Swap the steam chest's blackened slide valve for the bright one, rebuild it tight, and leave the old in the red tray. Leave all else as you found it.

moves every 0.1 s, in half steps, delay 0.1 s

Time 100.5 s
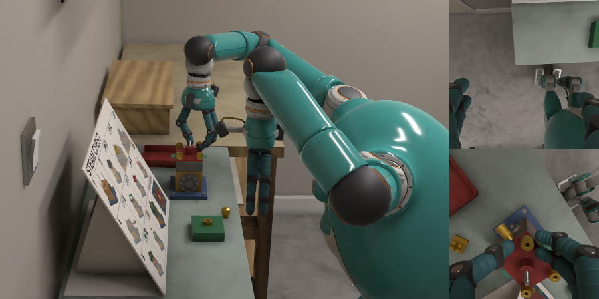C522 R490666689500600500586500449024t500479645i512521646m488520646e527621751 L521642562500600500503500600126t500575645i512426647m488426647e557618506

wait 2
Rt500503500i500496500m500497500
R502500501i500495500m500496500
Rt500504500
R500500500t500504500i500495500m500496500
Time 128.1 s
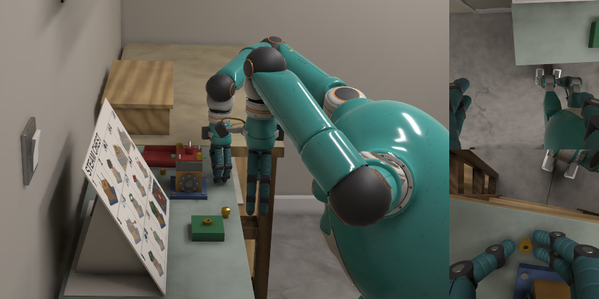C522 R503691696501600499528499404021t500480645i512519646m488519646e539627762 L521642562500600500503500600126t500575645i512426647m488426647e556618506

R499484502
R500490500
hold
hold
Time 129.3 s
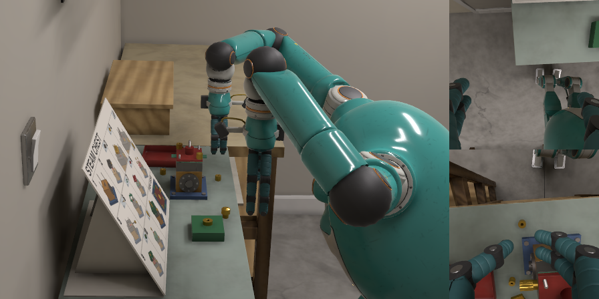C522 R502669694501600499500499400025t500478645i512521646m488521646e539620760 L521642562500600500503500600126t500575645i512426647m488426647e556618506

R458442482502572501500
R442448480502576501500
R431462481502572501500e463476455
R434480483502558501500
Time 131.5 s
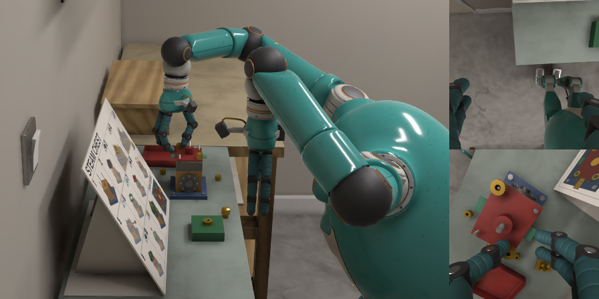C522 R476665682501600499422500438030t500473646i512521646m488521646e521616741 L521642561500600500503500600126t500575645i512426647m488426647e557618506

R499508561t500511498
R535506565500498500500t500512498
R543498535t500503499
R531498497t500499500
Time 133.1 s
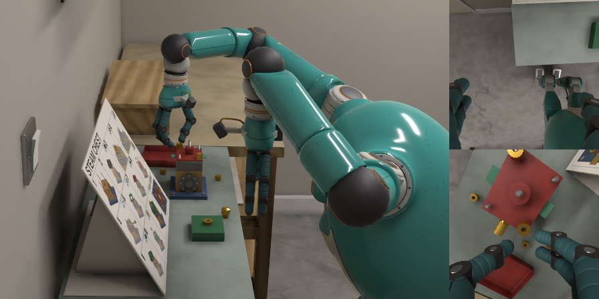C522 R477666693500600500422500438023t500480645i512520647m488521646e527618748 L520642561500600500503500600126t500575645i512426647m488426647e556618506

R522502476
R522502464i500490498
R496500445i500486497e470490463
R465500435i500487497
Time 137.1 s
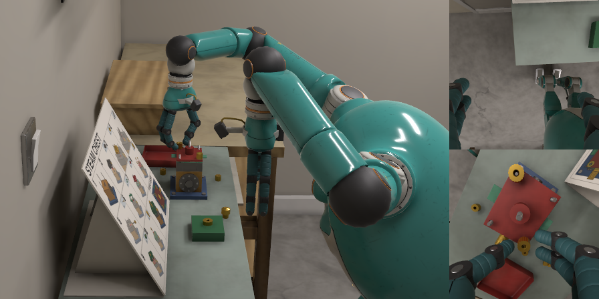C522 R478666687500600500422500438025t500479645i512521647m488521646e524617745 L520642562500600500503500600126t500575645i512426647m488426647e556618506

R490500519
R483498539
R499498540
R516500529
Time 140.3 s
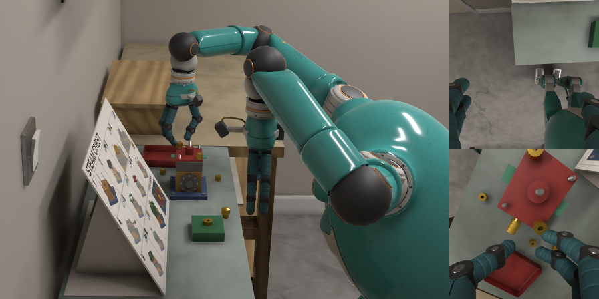C522 R479665694499600500421499439028t500480645i512530648m488521646e528617750 L520642562500600500503500600126t500575645i512426647m488426647e557618506

R495500447i500485497
R463500434t500499500i500487497
R460502460i500496499
R470502502i500502500
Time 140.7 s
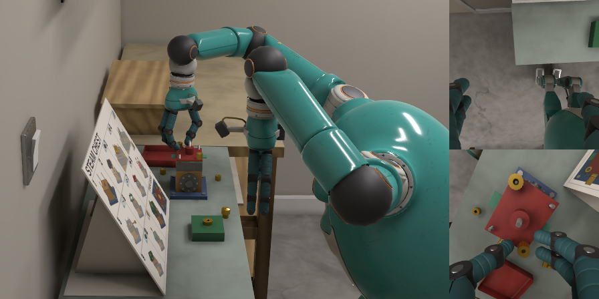C522 R478665684500600500422500438024t500478645i512519646m488521646e522617743 L521642562500600500503500600126t500575645i512426647m488426647e557618506

R472500526t500505499i500503501
R475502539t500509498i500503501e511498513
R501502553t500513497
R538500559t500511497
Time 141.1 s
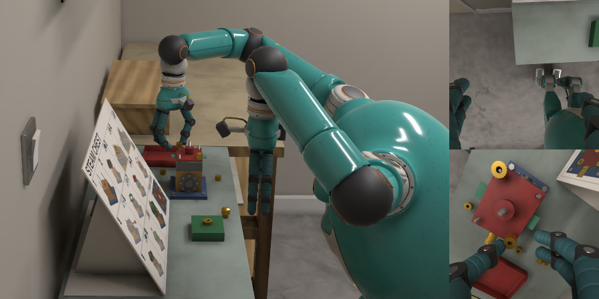C522 R474666687500600500421500438032t500472647i512520646m488521646e522617742 L521642562500600500503500600126t500575645i512426647m488426647e557618506

R544498535t500502500
R529500497t500498501
R521502477i500493498
R521502466i500488497
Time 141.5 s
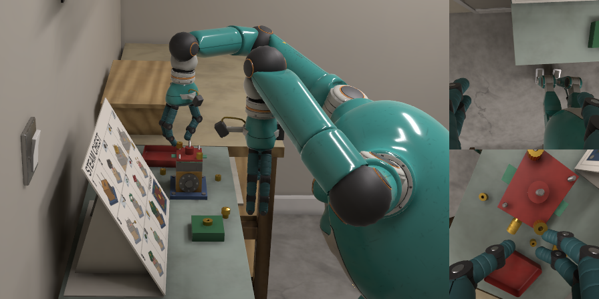C522 R479665694499600500421499439028t500480645i512530648m488521646e528617750 L520642562500600500503500600126t500575645i512426647m488426647e556618506

R495500447i500485497
R464500437t500499500i500487497
R460502460i500496499e467496457
R470502500i500502501
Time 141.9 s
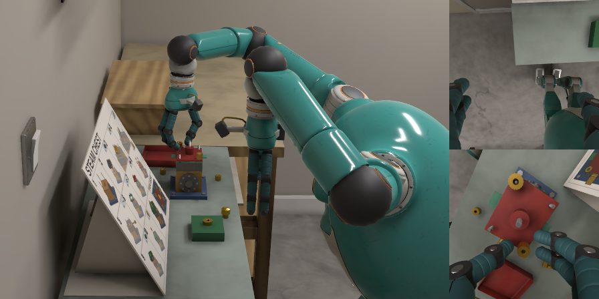C522 R478665684500600500422500438024t500478645i512518646m488521646e522617743 L521642562500600500503500600126t500575645i512426647m488426647e556618506

R473500524t500505499
R473502533t500510498i500503501
R494502531t500513497
R526502523500502500500t500511498
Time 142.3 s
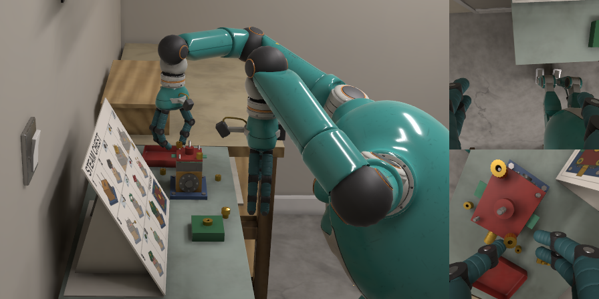C522 R473665686500600500421500438031t500472647i512520646m488521646e522617742 L521642562500600500503500600126t500575645i512426647m488426647e556618506

R535498507502516501500t500503499
R526498489500526500500t500498501
R513500489500520500500
Rt500497501
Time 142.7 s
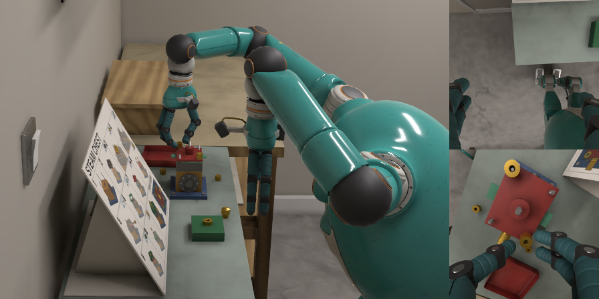C522 R479665688500600500415500447023t500481645i512520646m488521646e525617746 L521642562500600500503500600126t500575645i512426647m488426647e556618506

R500500500
R500500500
Rt500504500i500496500m500496500
Rt500505500i500495500m500495500
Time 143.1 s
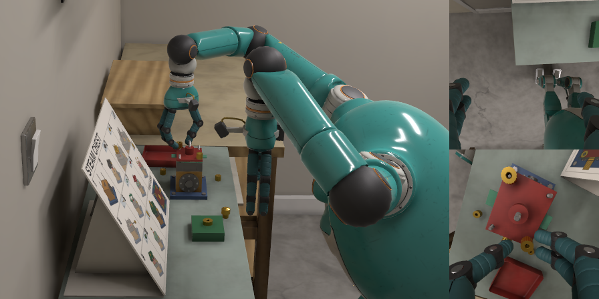C522 R479666688500600500414500449025t500478646i512520646m488521646e525616746 L521642562500600500503500600126t500575645i512426647m488426647e556618506

Rt500505500
Rt500505500i500495500m500495500
Rt500505500i500495500m500495500
Rt500505500i500495500m500495500
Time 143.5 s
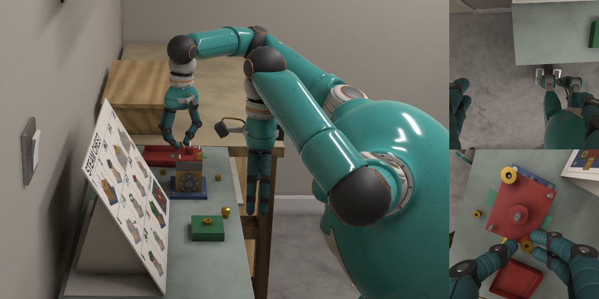C522 R479666687500600500414500449013t500485646i512515647m488516647e525616746 L521642562500600500503500600126t500575645i512426647m488426647e556618506

Rt500505500i500495500m500495500
Rt500501500i500495500m500495500
Rt500503499i500498499m500498499
Rt500506497i500496498m500496498
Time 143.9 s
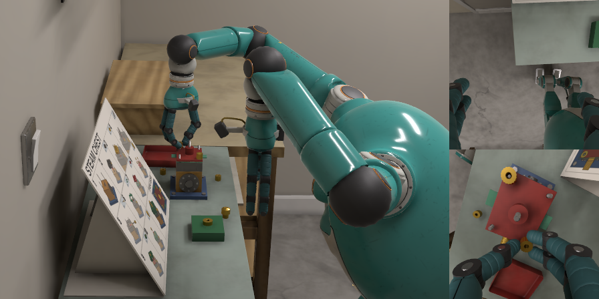C522 R479665687500600500414500449007t500487646i512511647m488512647e525616746 L521642562500600500503500600126t500575645i512426647m488426647e556618506

Rt500510496i500495497m500494497
Rt500509496
Rt500509496i500494497m500493497
Ri500493498
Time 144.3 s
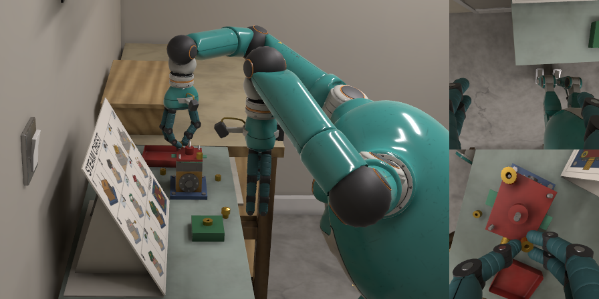C522 R479666687500600500414500449006t500489645i512511646m488512647e525616746 L521642562500600500503500600126t500575645i512426647m488426647e556618506

hold
hold
R500498500500494500500
R500496500500456500500e500500500
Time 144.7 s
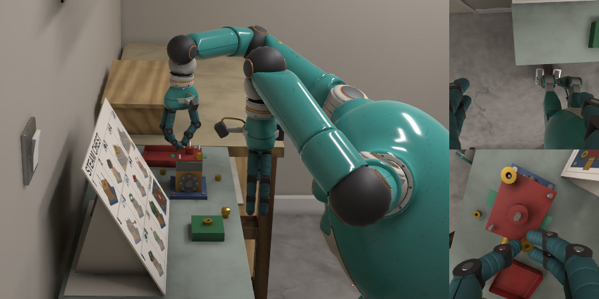C522 R479666687500600500414500449005t500489645i512511647m488512646e525616746 L521642562500600500503500600126t500575645i512426647m488426647e556618506

R499498502498416499500
R497498501498398499500
R496498503500400500500e499506502
R497498501500438500500
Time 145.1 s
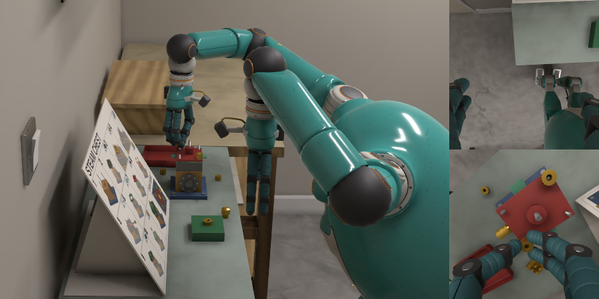C522 R479665688500600500459500409005t500489645i512511647m488512646e524618746 L521642562500600500503500600126t500575645i512426647m488426647e556618506

R500496500500480500500
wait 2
R500500500500500500500
hold
R500498500
R500494500
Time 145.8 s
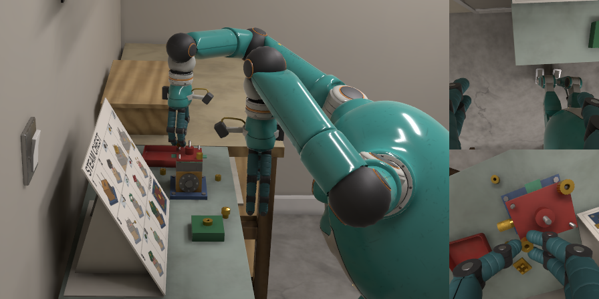C522 R479664688500600500477500403005t500489645i512511647m488512646e524618746 L521642562500600500503500600126t500575645i512426647m488426647e556618506

R500488500
R500476500
R502468496
R508464489500498500500
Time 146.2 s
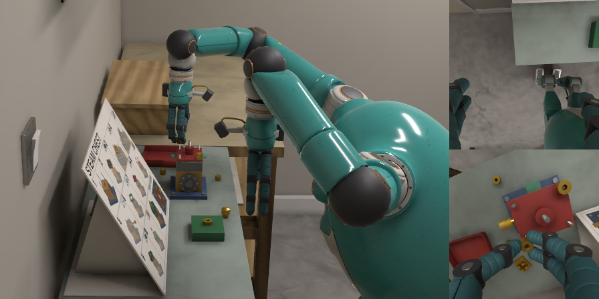C522 R479662688500600500476500403005t500489645i512511647m488512646e524617745 L521642562500600500503500600126t500575645i512426647m488426647e556618506

R519468478500494500500
R536476463500488500500
R552490446500484500500
R560508435498482499500e492488482
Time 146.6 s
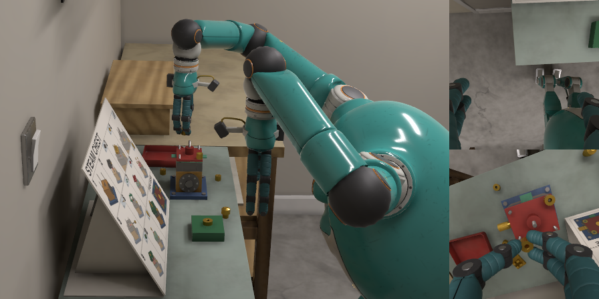C522 R483655683500600500481500402005t500489645i512511647m488512646e524614743 L521642562500600500503500600126t500575645i512426647m488426647e556618506

R563524434498482499500
R554534443498484499500
R542540457498488499500
R534558466498490499500t500508497i500492497m500494498
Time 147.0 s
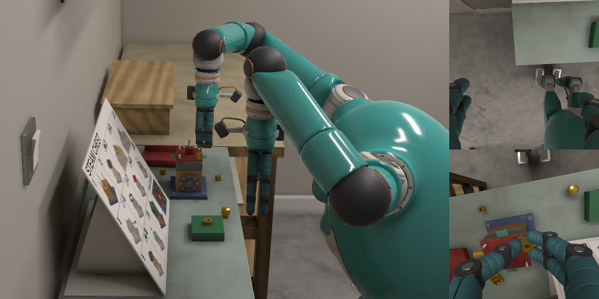C522 R496659669500600499494499400005t500489645i512511647m488512646e521613739 L521642562500600500503500600126t500575645i512426647m488426647e556618506

R529576472498492499500
R526586473498492499500e480528487
R526588473498492499500e479528484
R522578480498494499500
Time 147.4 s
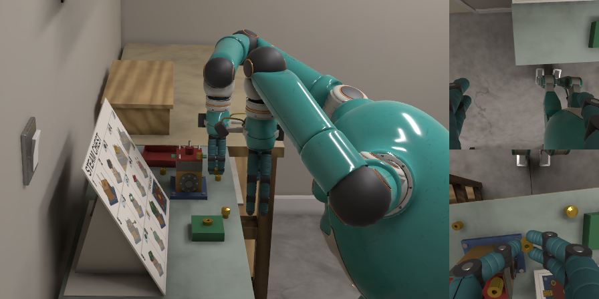C522 R503675663500600499501499400005t500489645i512511647m488512646e517618736 L521642562500600500503500600126t500575645i512426647m488426647e556618506

R517566486
R508542493500498500500
R502524496
R500512500
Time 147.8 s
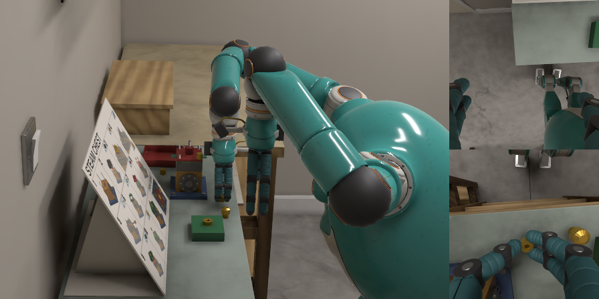C522 R506689659500600499504499400005t500489645i512511647m488512646e513624734 L521642562500600500503500600126t500575645i512426647m488426647e556618506

R499508502
R499506502
R500502500
hold
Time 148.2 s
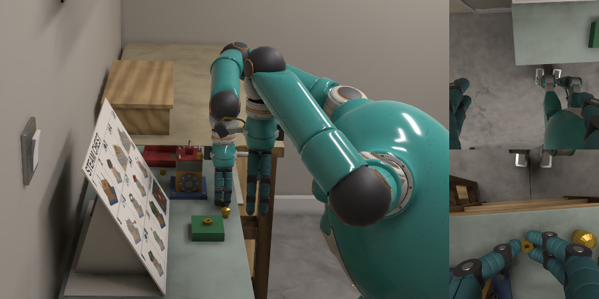C522 R506691659500600499504499400005t500489645i512511647m488512646e513625734 L521642562500600500503500600126t500575645i512426647m488426647e556618506

hold
Rt500506498i500495498m500495499
Rt500502499i500498499m500498499
Rt500499500i500501500m500501500
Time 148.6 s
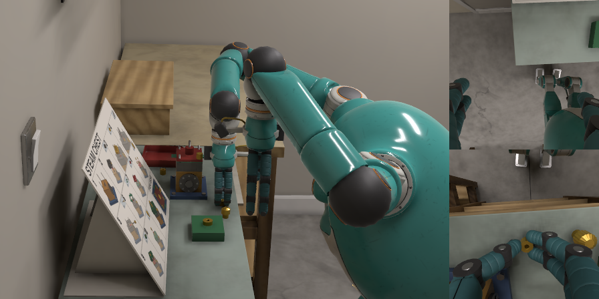C522 R506691659500600499504499400005t500488645i512511647m488512647e513625734 L521642562500600500503500600126t500575645i512426647m488426647e556618506

Rt500498500i500502500m500502500
Rt500497500i500503500m500504500
Rt500496500i500504500m500505500
Rt500494500i500507500m500507500
Rm500504500
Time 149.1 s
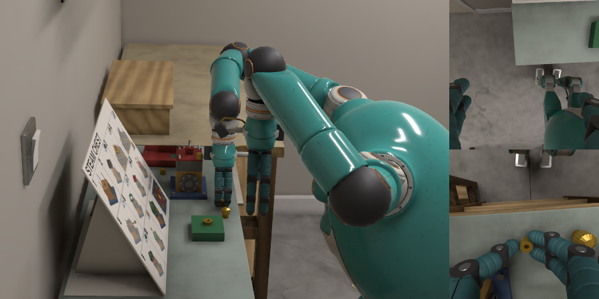C522 R506691659500600499504499400013t500485646i512514647m488515647e513625734 L521642562500600500503500600126t500575645i512426647m488426647e556618506

hold
Ri500501500
R500498500
R500492500
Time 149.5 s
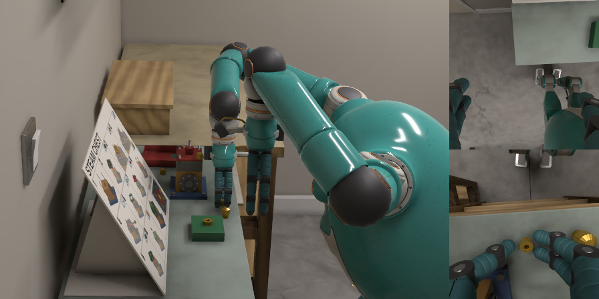C522 R506691659500600499504499400022t500480646i512519647m488519647e513626734 L521642562500600500503500600126t500575645i512426647m488426647e556618506

R500484500
R500482500
R500484500
R500490500
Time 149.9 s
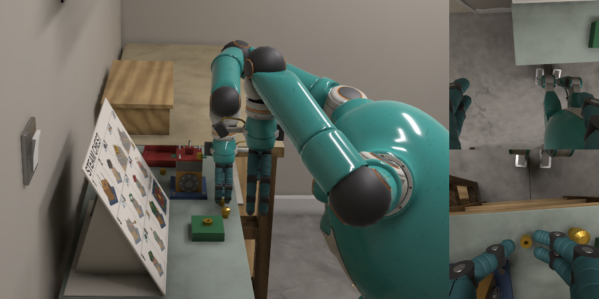C522 R506688659500600499504499400022t500480646i512519647m488519647e513624734 L521642562500600500503500600126t500575645i512426647m488426647e556618506

hold
hold
hold
R502484508499506502500t500498500i500502500m500502500
R507462517500514500500
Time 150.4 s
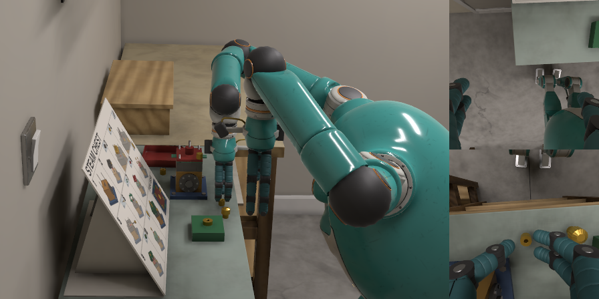C522 R506687659500600499504499400022t500480646i512519647m488519647e514624734 L521642562500600500503500600126t500575645i512426647m488426647e556618506

R504438527500522500500
R494424536503528499500e534458525
R474418536503530499500e531460519
R456422531503528499500e521470511
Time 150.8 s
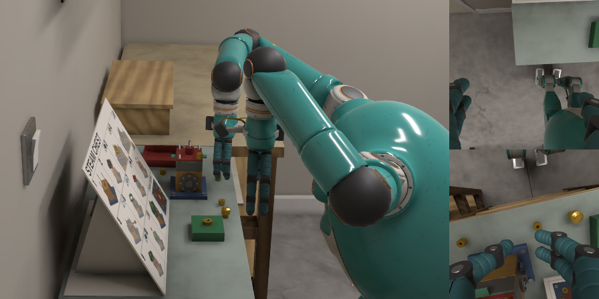C522 R506673666500600499486499401025t500478646i512521647m488521647e519617739 L521642562500600500503500600126t500575645i512426647m488426647e556618506

R447438526502524501500
R447458522502520501500
R456482515501514498500
R467506510500510500500
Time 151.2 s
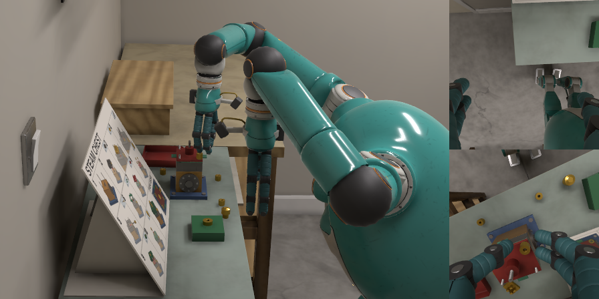C522 R495660671500600499470499405026t500478646i512521647m488521647e522613740 L521642562500600500503500600126t500575645i512426647m488426647e557618506

R484524505
R496530503
R500522500
hold
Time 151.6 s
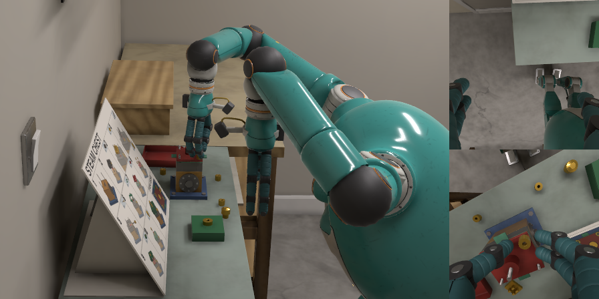C522 R492665672500600500466500406026t500478646i512521647m488521647e521615740 L521642562500600500503500600126t500575645i512426647m488426647e557618506

hold
hold
R503500504
R504502509
R507502520
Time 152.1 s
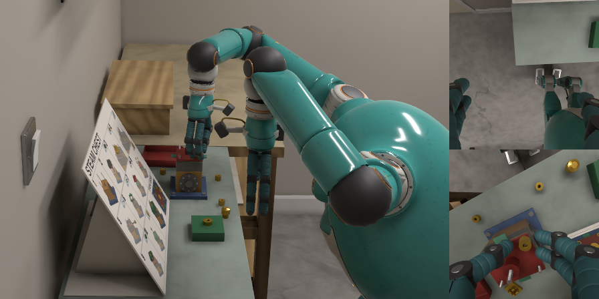C522 R492666673500600499466499406026t500478646i512521647m488521647e521615741 L521642562500600500503500600126t500575645i512426647m488426647e557618506

R513500527
R519500515
R527502501m500496499
R532502495502500496500m500492498e506490501
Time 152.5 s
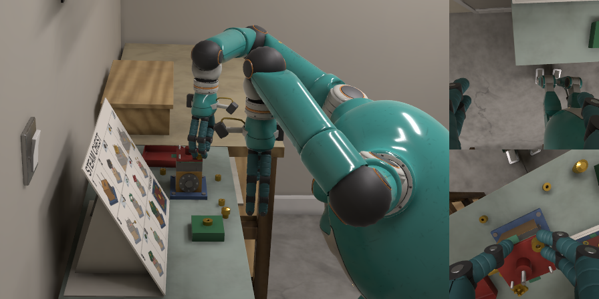C522 R494666676499600499466499406030t500478646i512522647m488529648e524616745 L520642561500600500503500600126t500575645i512426647m488426647e557618506

R529502488m500488498
R494500465m500485497
R458500443500500500500m500488498
R453502461m500497500
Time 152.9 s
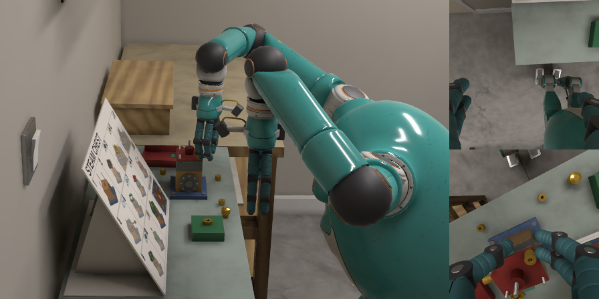C522 R496666670500600500466500406025t500478646i512521647m488519646e522614742 L521642562500600500503500600126t500575645i512426647m488426647e556618506

R465502493m500502501
R463500510t500504499m500504501
R462502516t500508498
R500504534t500511497
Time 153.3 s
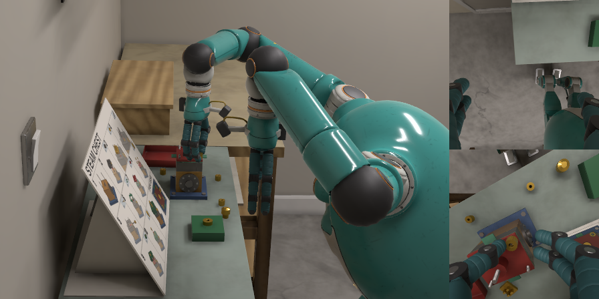C522 R489666669501600500466500406033t500470647i512521647m488519647e518615736 L521642562499600500503500600126t500575645i512426647m488426647e556618506

R544500553t500510498e544496558
R551498539t500503499m500501500e538492543
R535498510t500499501
R533502493m500494498
